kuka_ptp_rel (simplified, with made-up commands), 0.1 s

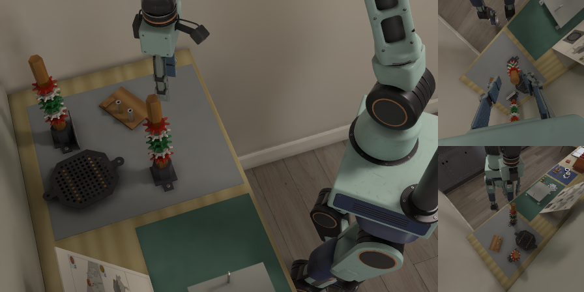R joints 12 17 32 94 -10 71 10, 487 119 1173, 1 0 -100, -21 98 0, 56. Torso joints 423. Base. Camera 89 828 2111, 21 -52 -83, -93 -37 0

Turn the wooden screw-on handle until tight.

PTP_REL {A1 1.30, A2 -3.48, A3 0.00, A4 3.14, A5 1.97, A6 -0.23, A7 -1.62}
GRIP(58.6)
